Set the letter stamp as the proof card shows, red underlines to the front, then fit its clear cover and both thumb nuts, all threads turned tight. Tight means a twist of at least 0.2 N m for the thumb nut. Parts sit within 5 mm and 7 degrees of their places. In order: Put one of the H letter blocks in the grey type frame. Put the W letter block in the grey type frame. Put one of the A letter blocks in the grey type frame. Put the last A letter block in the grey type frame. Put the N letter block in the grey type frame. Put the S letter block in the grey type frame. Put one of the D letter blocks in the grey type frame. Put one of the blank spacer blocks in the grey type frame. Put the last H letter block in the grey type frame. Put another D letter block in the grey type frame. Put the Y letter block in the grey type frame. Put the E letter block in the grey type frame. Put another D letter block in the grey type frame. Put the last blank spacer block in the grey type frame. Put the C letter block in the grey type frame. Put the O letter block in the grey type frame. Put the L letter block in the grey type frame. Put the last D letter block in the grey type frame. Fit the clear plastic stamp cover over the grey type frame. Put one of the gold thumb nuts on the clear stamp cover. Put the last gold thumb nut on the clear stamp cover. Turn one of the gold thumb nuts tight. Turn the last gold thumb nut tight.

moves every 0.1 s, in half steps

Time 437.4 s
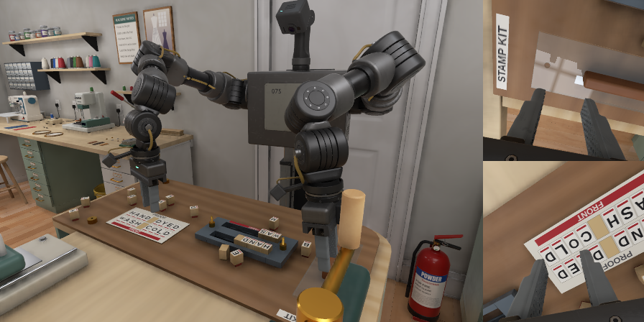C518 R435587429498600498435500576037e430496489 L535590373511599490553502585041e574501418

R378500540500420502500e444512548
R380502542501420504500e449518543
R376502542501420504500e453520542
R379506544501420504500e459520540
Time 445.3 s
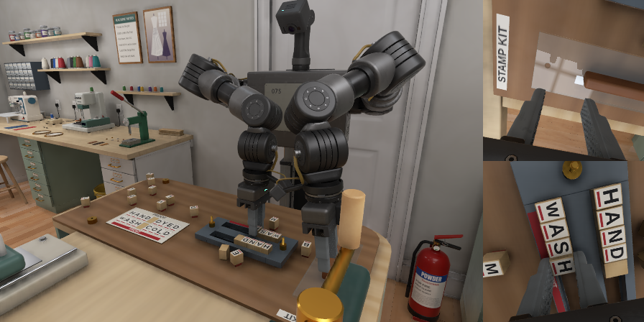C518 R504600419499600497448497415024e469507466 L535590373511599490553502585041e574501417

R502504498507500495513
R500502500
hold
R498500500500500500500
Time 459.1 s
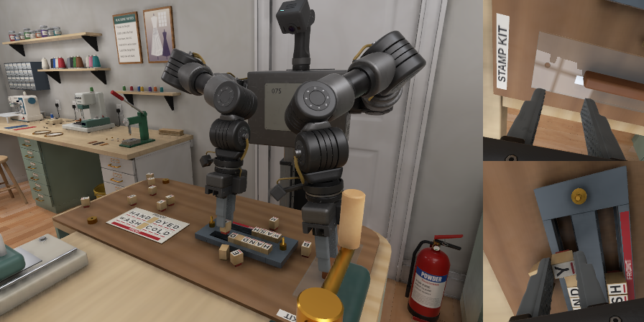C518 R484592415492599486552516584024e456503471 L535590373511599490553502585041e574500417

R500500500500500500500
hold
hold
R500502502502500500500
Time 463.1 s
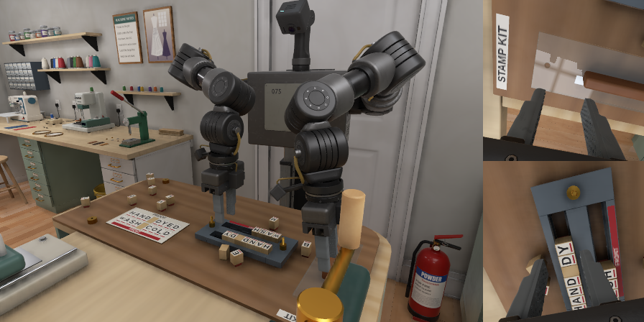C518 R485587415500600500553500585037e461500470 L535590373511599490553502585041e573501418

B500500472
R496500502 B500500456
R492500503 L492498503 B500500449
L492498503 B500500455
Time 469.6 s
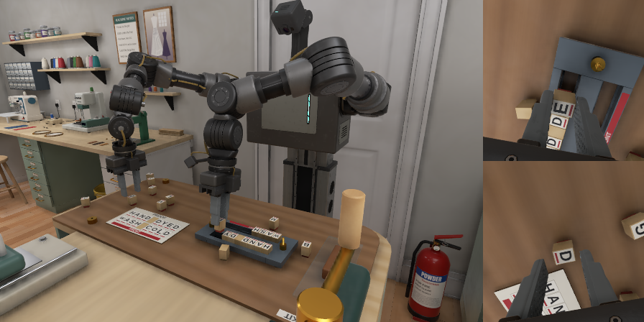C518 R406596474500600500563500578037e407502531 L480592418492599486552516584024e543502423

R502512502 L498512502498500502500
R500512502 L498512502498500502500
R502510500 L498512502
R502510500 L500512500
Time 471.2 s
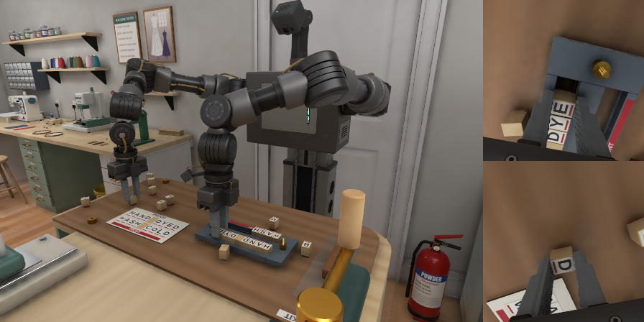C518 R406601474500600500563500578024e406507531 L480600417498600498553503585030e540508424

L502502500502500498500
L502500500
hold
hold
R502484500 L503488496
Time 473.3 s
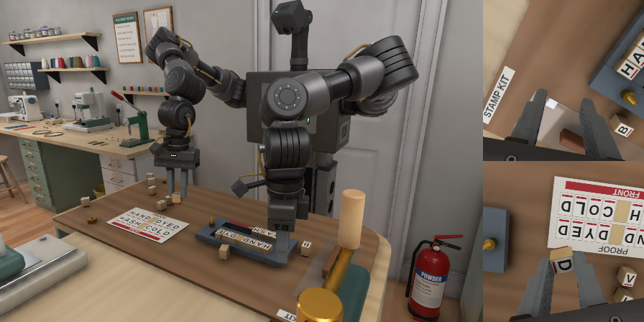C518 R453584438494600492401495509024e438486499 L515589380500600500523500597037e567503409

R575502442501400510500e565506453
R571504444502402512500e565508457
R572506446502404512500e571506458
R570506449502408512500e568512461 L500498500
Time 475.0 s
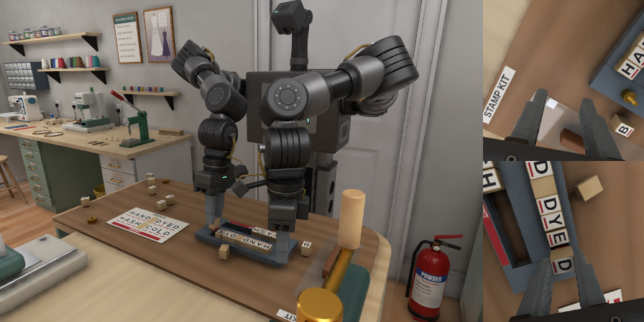C518 R477593420492599487448485416024e461497482 L515589380500600500523500597037e567503409

R500512500
R502512500
R502512500
R502512500
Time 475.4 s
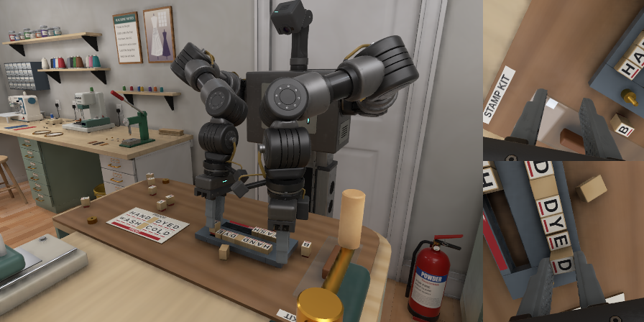C518 R477595420492599487448485416024e461499481 L515590380500600500523500597037e567503409

R502510500
R502510500
R502508502
R502504504
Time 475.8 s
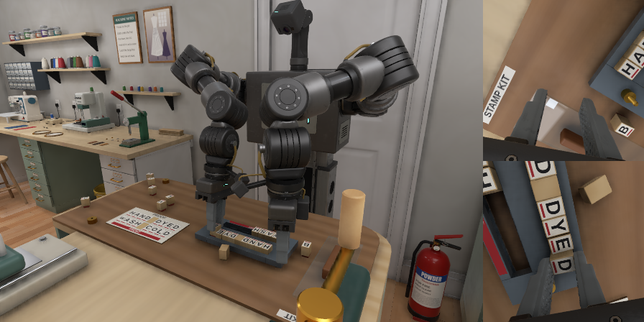C518 R478597420492599487448484416024e461501481 L515590380500600500523500597037e567503409

R502504502502500500500
R500508502506500497500e499516496
R500510500511500494500e503530492
R500510500517500490500
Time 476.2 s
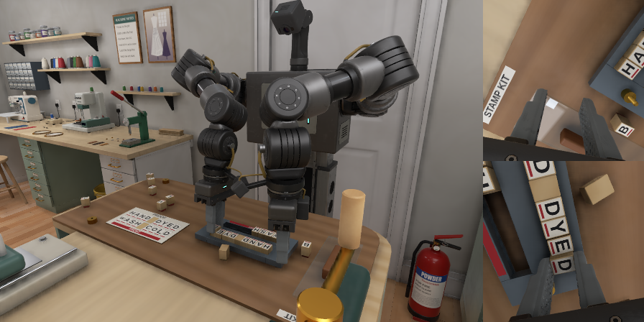C518 R477598420494599492448490415024e461503480 L515590380500600500523500597037e567503409

R500510500517500490500
R500508500513500492500
R500504500507500495513
hold
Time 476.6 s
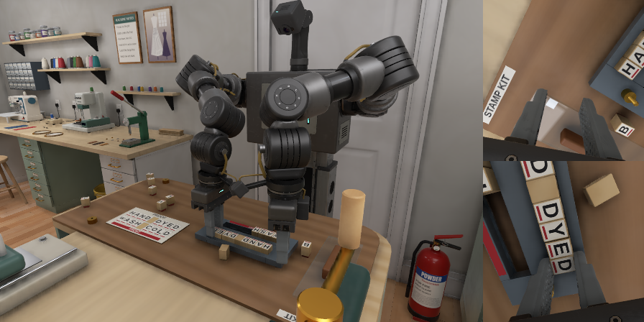C518 R477600420500600500447499415024e464508478 L515590380500600500523500597037e567503409

R500500500
hold
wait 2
R500486500
R498470502
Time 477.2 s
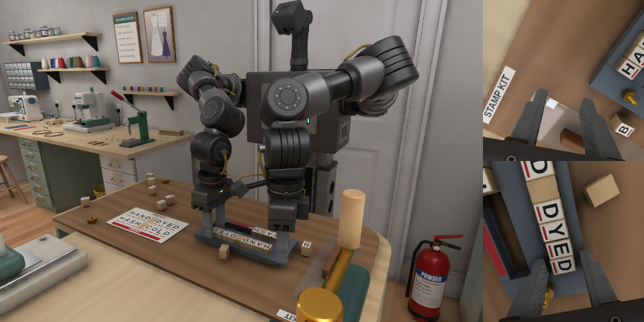C518 R477599419500600500447500415037e465507478 L515590380500600500523500597037e567503409

R497454504
R493452511500502500500 L498500502
R480462531500506500500 L493500507
R461480555502510500500 L481502512
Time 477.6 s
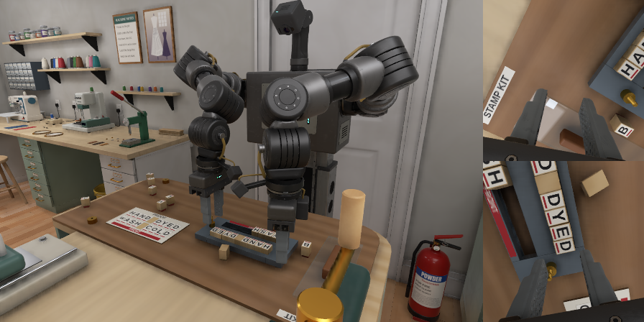C518 R476591422500600500446499416037e461500481 L514590381500600500523500597037e566503409

R438488581502514500500 L463502523
R426490596500518500500 L444504535
R423490605500520498500 L430506547
R423492609500520498500 L420508555
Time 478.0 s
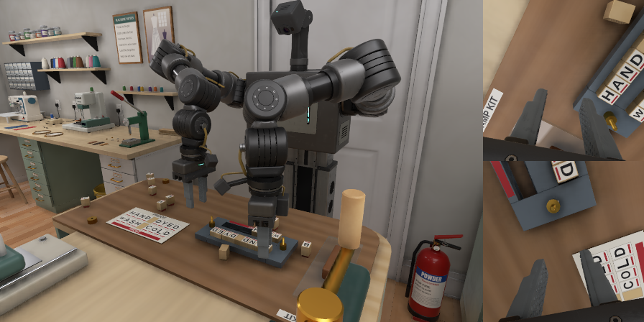C518 R462588440500600499436499423037e440495494 L504591387500600500523500597037e558504413

R423494609502520500500 L418512555
R423496609502520500500 L422514550
R421498607502520500500 L433516543
R423500607502520500500 L448516535
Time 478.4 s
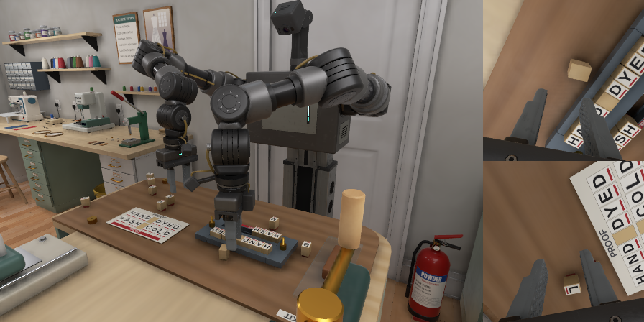C518 R447588462500600500426500433037e421493513 L489593397501600500523500597037e544508420

R423500607502520500500e433496605 L465514525
R425500605500520500500e441498608 L480510515
R425502605500520500500e448504612 L491504505
R425504605502520500500
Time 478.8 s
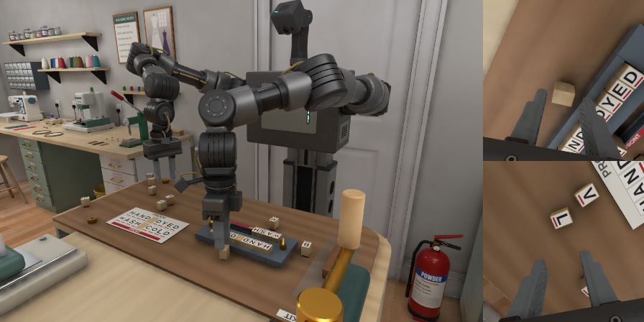C518 R431588484500600499417500444037e408493536 L483595401500600500523500597037e539510424

R425508607502520500500
R425510605502518500500
R432520596500516502500
R444528580500514502500
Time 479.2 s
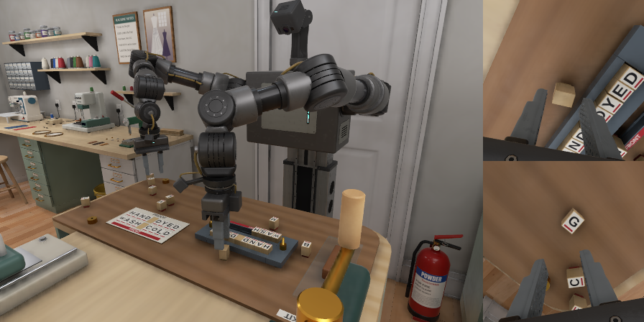C518 R416590505500600499411500455037e401499560 L483595401500600500523500597037e539510424

R461530557502512500500
R476524533502508500500
R488512516
Re502496502
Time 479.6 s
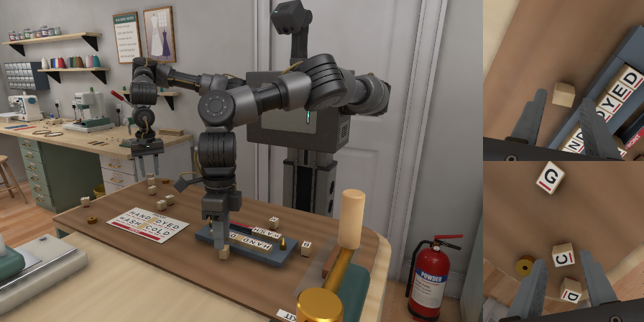C518 R410595513500600500408500461037e399504569 L483595401500600500523500597037e539510424

R500498500
hold
hold
L500512502
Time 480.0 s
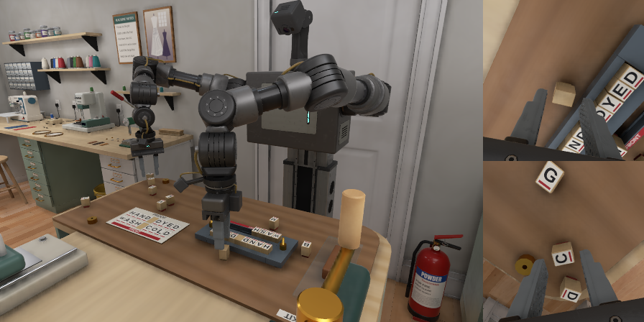C518 R410595513500600500408500460037e399503569 L483595401500600500523500597037e539510424

L500522502500502500500
L500526500
L500522500500502502500
L500516500
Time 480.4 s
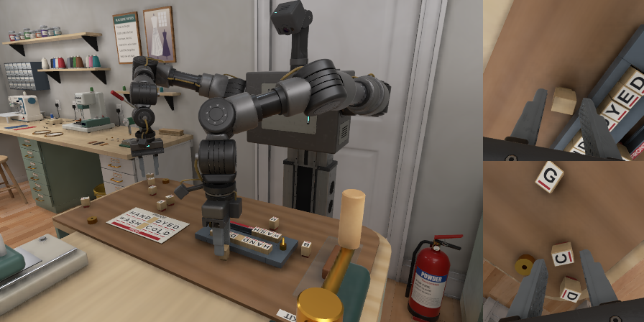C518 R410595513500600500408500460037e399503569 L483600401500600500524500597037e539513423

hold
hold
hold
L500500500500500500484
hold
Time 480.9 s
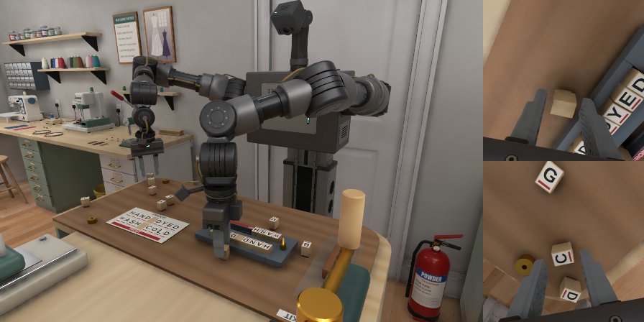C518 R410595513500600500408500460037e399503569 L483601401500600500524500597036e539514423

hold
hold
L502492500
L502478500500500500496
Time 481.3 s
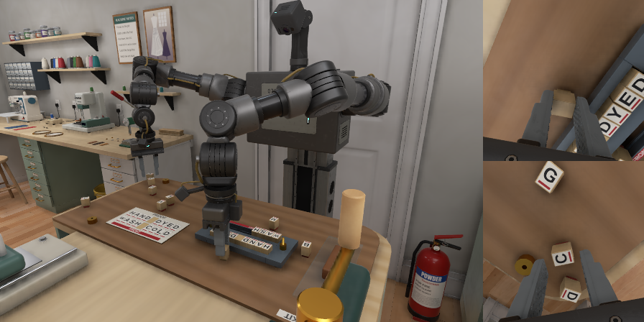C518 R410595513500600500408500460037e399503569 L483600401500600500524500597024e539513423

L504460503498502500500
L510444513498506500500
L522446531494512503500
L541466555491522505500
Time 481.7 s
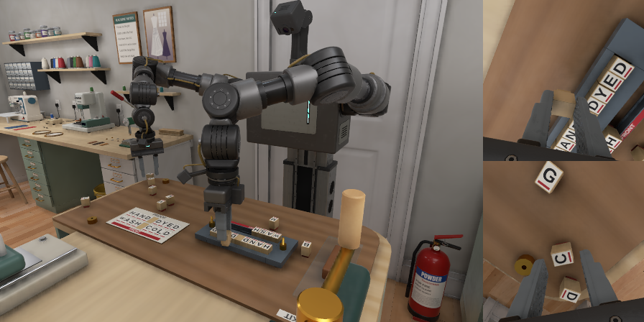C518 R409595513500600500408500460037e399503569 L485591404499600498528503596024e544505421

L554488572487530506500
L558502577487534506500
L551510570488530504500
L535514550492520503500
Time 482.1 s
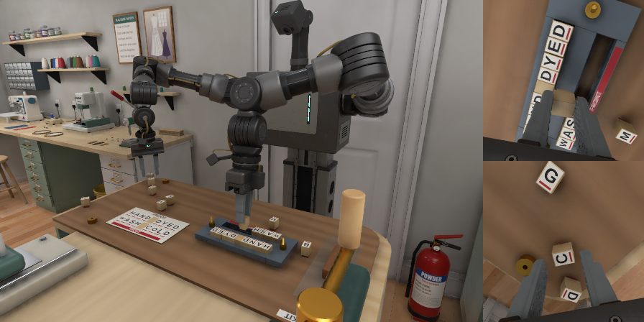C518 R410595513500600500408500460037e399503569 L496590418493599488548514587024e557500414

L518512528496510501500e508494497
L507508511498504500500
hold
hold
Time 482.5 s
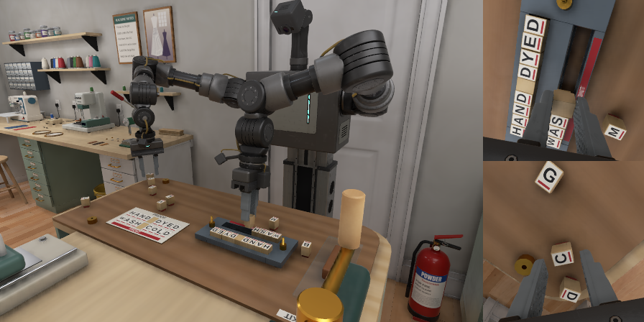C518 R410595513500600500408500460037e399503569 L499592422492599486552516584024e558500414

hold
R500502500 L500502500
R500506500 L500506502
R502510500 L500510502502502500500
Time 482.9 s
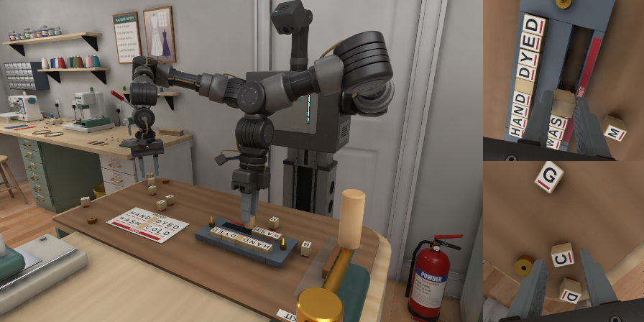C518 R410596513500600500408500460037e399503568 L499593422492599487552516584024e558500414

R502512500 L500512502
R502512498 L500512500502500498500
R502512498 L500512500
R500512500 L498512500500500500500
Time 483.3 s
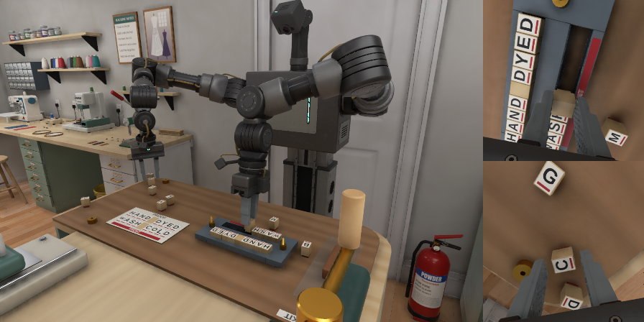C518 R410598513500600500408500460037e399504567 L499595422493599488552514584024e557502414

R500512502 L500512500
R500510500 L500510500
R502508500 L502508500
R500506500 L502506504
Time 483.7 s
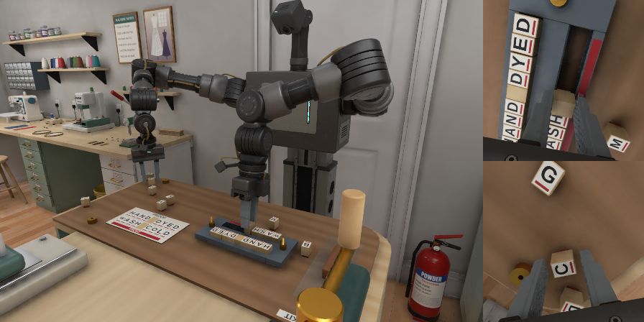C518 R410601513500600500408500460037e399505567 L498597422492599488552515584024e557503414

L504506503502500498500
R500500500500500500484 L504506499506500497500
L504508498509500495500
L504510498513500492500
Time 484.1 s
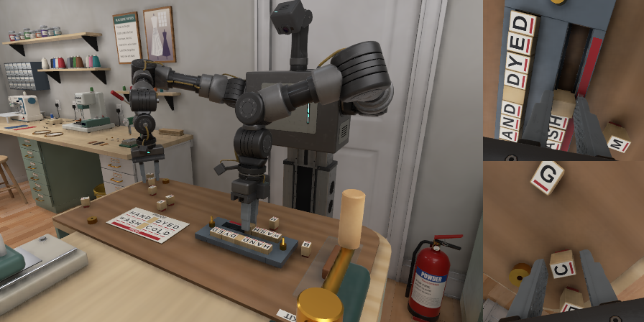C518 R410601513500600500408500460037e399506567 L499598422494599491553511584024e557505413

L504508498515500490500
L502508498515500490500
L502506498509500493513
R500500500500500500496 L500504498506500497500
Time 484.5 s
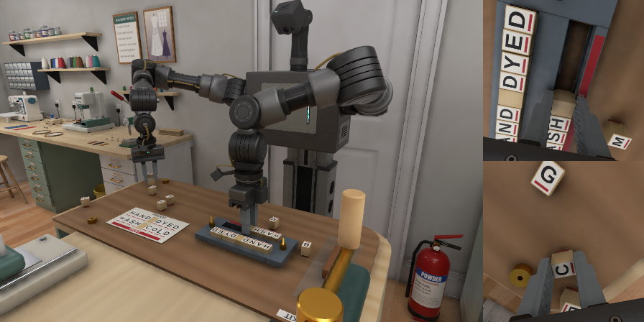C518 R410601513500600500408500460024e399506567 L499600421501600500553499585024e555507414

hold
hold
hold
hold
R500486500 L504484498500496500504
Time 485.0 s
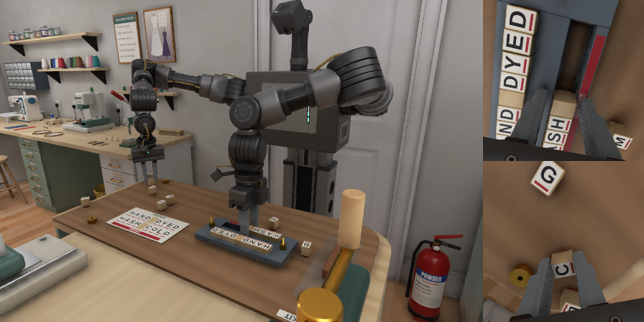C518 R410601513500600500408500460024e399506567 L499600421500600501553499585037e555507414

R502468500 L511468493500488500500
R509450493498506500500 L532452480498470500500
R522442481498516500500 L554448465498450500500e557456487
R545452456498536502500 L574458448500428500500e574460480
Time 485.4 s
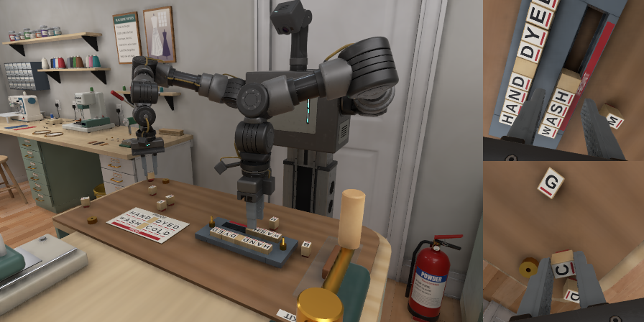C518 R411592512500600499406500465024e400502568 L504592417500600500535500594041e562501412

R566470431498554502500 L587478438500414500500
R581484413498570500500e521468394 L592496434500406500500
R590490404496576499500e529472385 L592502432500406500500e588496479
R592492403494578501500e537478382 L591502436500408498500e583492485
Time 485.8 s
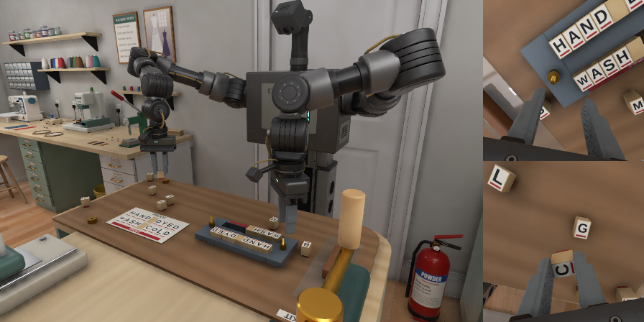C518 R427588495498600498400498509024e404495548 L522590404500600501473499596041e580499406

R591494408492580501500e543486381 L589502440500410498500e581502487
R593494405492582499500e550488385 L582512445500416500500
R594496403492580497500 L570524451498428500500
R592498403492580497500 L550526463498450500500
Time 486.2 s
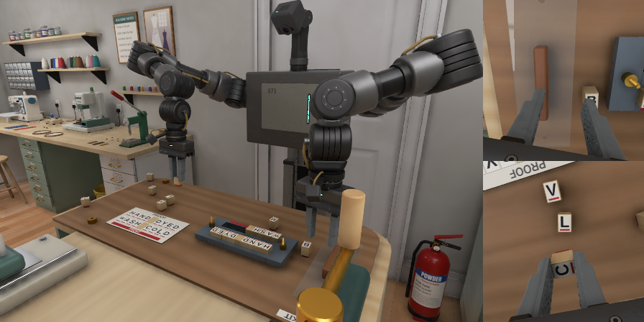C518 R446587476496600495421500561024e414493524 L539592393499600500424500565041e596502404

R590500404492580497500 L531522478500468498500
R591502406492580497500 L513510490
R591502406492578497500e584510404 L502502500500496500500
R593502405489578495500e589512412
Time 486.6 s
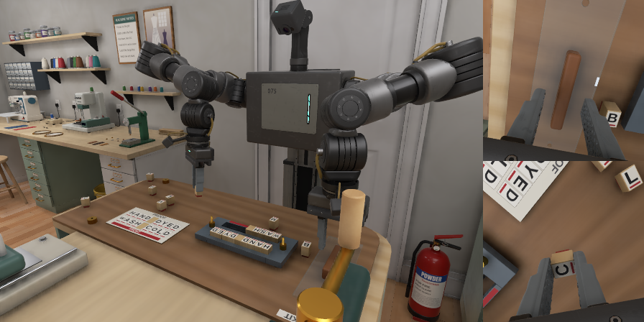C518 R464587456494600492465505594024e429495502 L543595390500600500415500553041e599504403

R594504403489580495500e592520417
R594508403489580495500e603512424
R591510406489578493500e610510431 L500500500
R580510415489570493500
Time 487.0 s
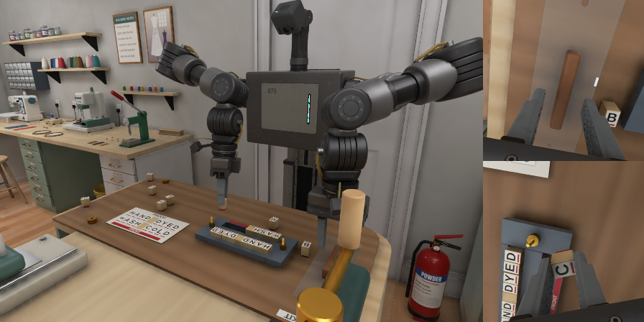C518 R483588436493599489520512597024e450497486 L543595390500600500415500553041e599504403

R567514429491560495500
R548516449492542497500
R530514468494526499500
R512508484496512499500
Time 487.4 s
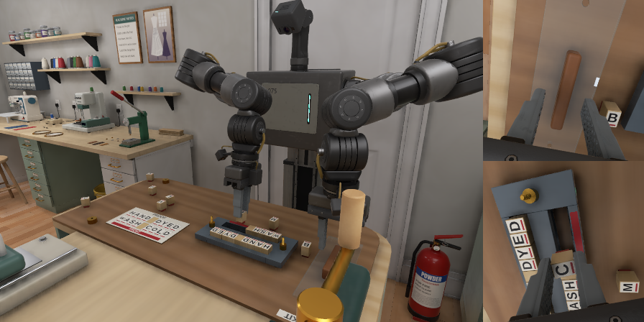C518 R494591425491599487550516585024e464503479 L543595390500600500415500553041e599504403

hold
hold
hold
hold
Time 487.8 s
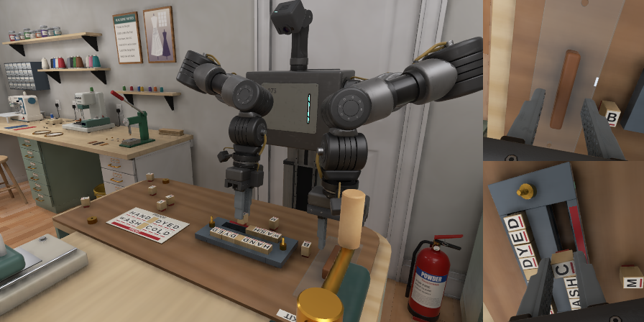C518 R495592424492599486552516584024e464504479 L543595390500600500415500553041e599504403

R500502500502500500500
R500506500
R500510500504500498500
R498512500
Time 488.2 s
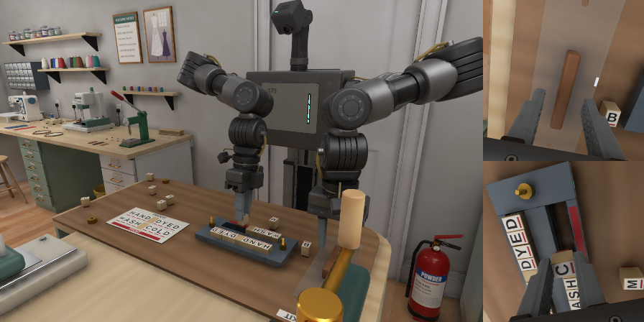C518 R495593424492599488552514584024e465505478 L543595390500600500415500553041e599504403

R498512500
R500512502500502500500
R500512502
R500512500
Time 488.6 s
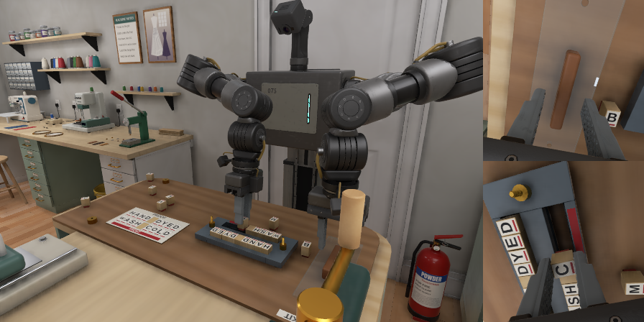C518 R495595424493599489553514584024e465507478 L543595390500600500415500553041e599504403

R500510500
R502506502
R502504504
R502504504504500498500
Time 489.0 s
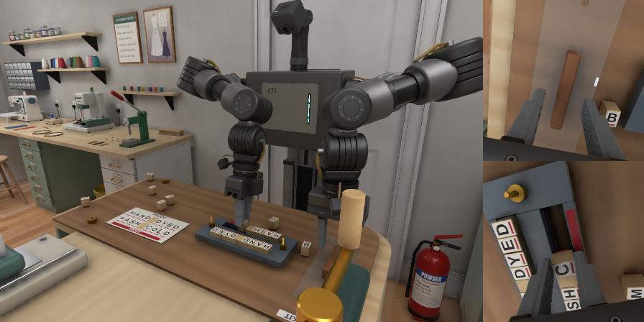C518 R495597424493599488553514584024e465508478 L543595390500600500415500553041e599504403

R502508500507500495500
R502510498511500493500
R503510496513500492500
R503508496515500492500
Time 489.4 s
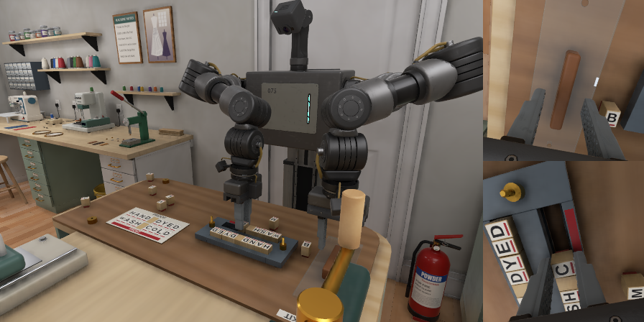C518 R495599424497600496553505585024e467510477 L543595390500600500415500553041e599504403

R502506498511500493500
R500504498507500495513
R498502500504500498500
hold
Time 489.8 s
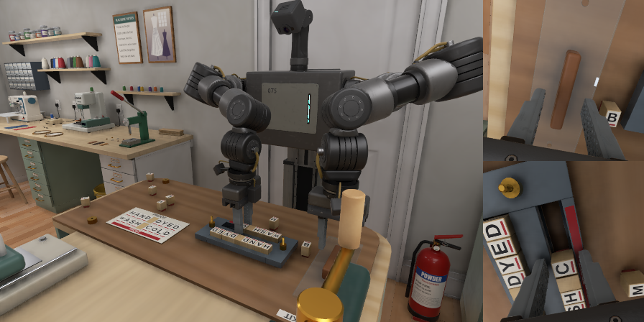C518 R495600423501600502553498585037e470512476 L543595390500600500415500553041e599504403

hold
hold
hold
R494484503500496500500
R483468506500490500500
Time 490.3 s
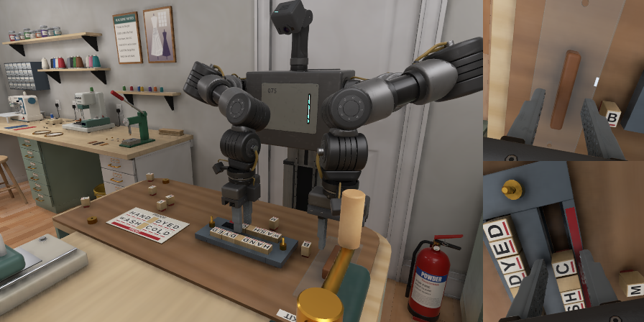C518 R495598424501600502552498586037e469511476 L543595390500600500415500553041e599504403

R454450516500474500500
R425446528500458498500e434440535
R396458540500444498500
R381476548500434498500
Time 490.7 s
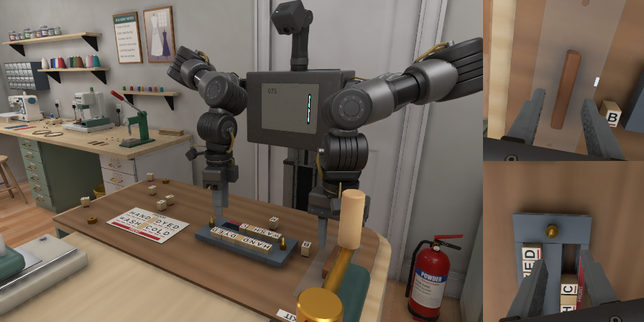C518 R478589430501600502522498597037e457501482 L543595390500600500415500553041e599504403

R373488549500430498500
R373492547500428500500
R373494549498428500500
R375494548498428500500e435470559
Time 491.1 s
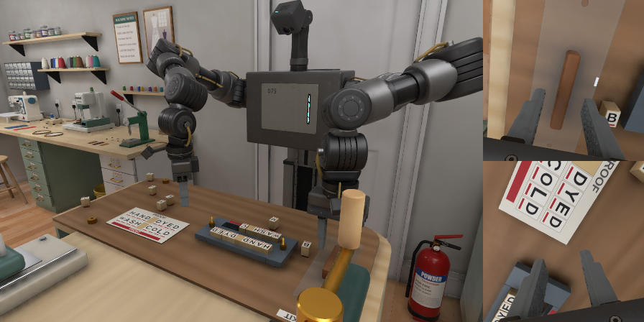C518 R452588440501600501472499596037e440495494 L543595390500600500415500553041e599504403

R373496549500428500500e435484559
R375496548500428500500e433506557
R373500549500428498500e429520560
R373502547500428498500e437524557
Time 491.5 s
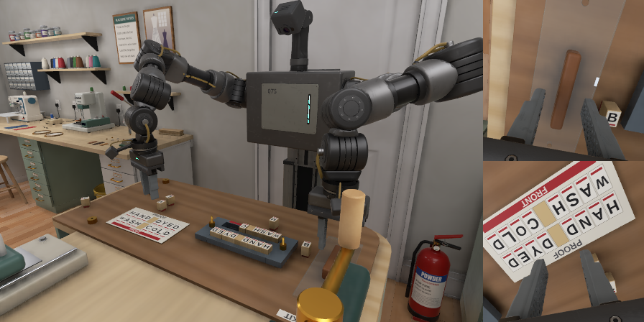C518 R427587450501600501429500570037e426495506 L543595390500600500415500553041e599504403

R373502547500428500500e448518551
R373502549498426502500e454518548
R375504548498426502500e463518541
R373506549500428500500e470524532
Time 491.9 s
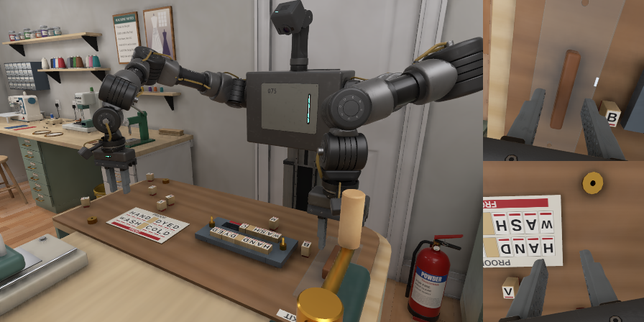C518 R401588460500600500404500527037e416498516 L543595390500600500415500553041e599504403

R373508549500428500500e475526525
R375512548500428500500e481530512
R387522543498434502500e488536500
R402530537498442502500e493552489
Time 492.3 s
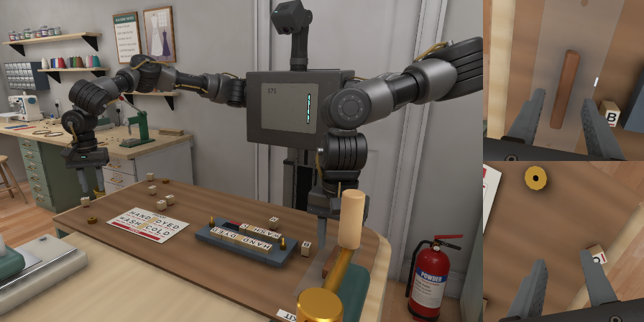C518 R377591469500600500402500480037e412505519 L543595390500600500415500553041e599504403

R431530525500458502500e498552484
R458524516500474500500e502540484
R483512506500488502500
hold
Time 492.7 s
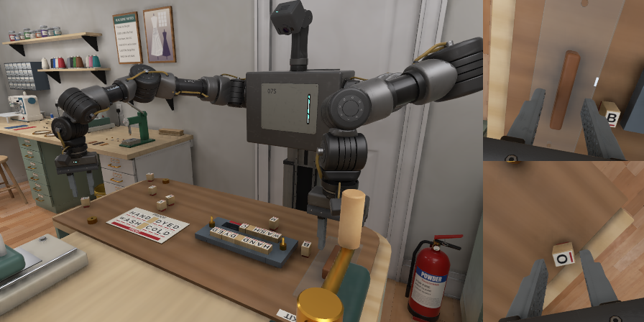C518 R369595472500600500407500464037e412513517 L543595390500600500415500553041e599504403

hold
hold
hold
R498512498
